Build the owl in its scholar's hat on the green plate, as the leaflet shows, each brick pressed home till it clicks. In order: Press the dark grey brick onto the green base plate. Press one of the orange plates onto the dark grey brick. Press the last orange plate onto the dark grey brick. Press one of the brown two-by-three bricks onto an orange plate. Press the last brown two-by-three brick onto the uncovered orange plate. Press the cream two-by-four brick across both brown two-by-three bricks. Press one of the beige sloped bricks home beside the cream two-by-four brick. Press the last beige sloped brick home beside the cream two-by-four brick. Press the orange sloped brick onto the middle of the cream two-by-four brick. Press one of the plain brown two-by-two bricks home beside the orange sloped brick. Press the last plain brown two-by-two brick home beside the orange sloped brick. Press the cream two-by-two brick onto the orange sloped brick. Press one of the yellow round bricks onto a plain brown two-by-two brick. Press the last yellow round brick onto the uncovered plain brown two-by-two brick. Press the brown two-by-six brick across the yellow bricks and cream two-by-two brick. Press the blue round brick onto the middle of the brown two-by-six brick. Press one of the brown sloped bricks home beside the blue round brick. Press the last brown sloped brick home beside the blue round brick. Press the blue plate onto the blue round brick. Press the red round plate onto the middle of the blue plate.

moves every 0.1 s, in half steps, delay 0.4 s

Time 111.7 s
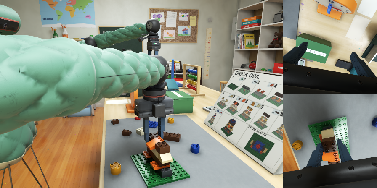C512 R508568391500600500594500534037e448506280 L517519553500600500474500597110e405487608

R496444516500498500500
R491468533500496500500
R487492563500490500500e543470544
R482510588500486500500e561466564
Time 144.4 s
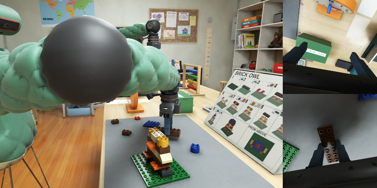C512 R526578432501600500535500594031e478502315 L517519553500600500474500597110e405487608

R468454392499554501500e437508421
R463472388500558503500e434520421
R464488393499556501500e438526429
R468498397499554501500e439532434
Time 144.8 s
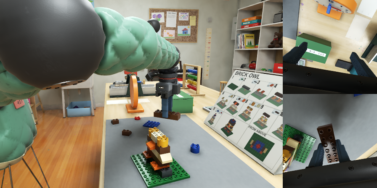C512 R523560424501600500548499588031e469495306 L517519553500600500474500597110e405487608

R471504412500546500500e445532445
R479508435500536500500e462530461
R486508459499522499500
R492506482497510500500
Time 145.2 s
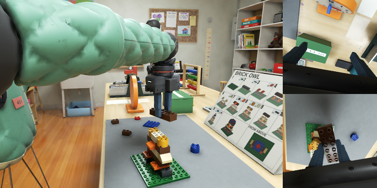C512 R515552399500600500582499558031e454498287 L517519553500600500474500597110e405487608

R496504496
R497504503
R497504503
R497502500
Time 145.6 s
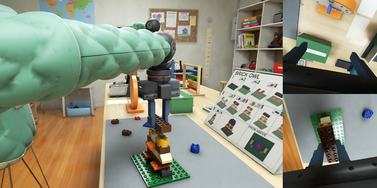C512 R511553385500600501593499536031e443505277 L517519552500600500474500597110e405486609

hold
hold
hold
hold
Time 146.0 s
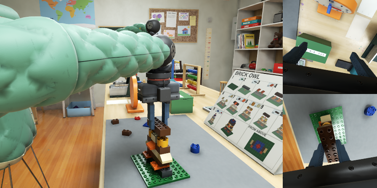C512 R511555383500600500594500533031e443505277 L517519553500600500474500597110e405487608

hold
R497496503
hold
R497496503
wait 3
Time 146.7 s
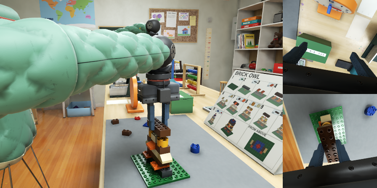C512 R511556383500600500594500534031e443506277 L517519552500600500474500597110e405487608

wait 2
R499502501
R497508500501502501500
R497510500
R497508500500500500500
R497508503
R497510503
